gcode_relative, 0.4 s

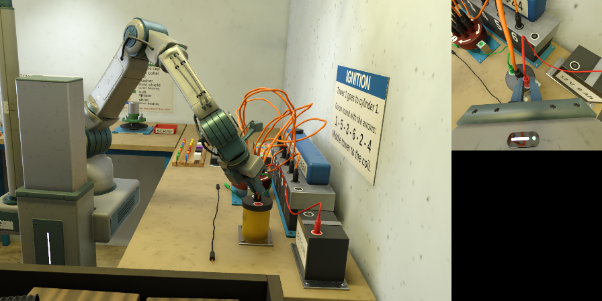R -141 -526 150, 49 -41 -77, -64 -77 0, 12. Base. Camera -1145 -524 512, 96 8 -26, 9 -99 4

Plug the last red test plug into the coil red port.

G91 G1 X0.0 Y-0.5 Z-5.5 A0.0 B0.0 C0.0 S0.0
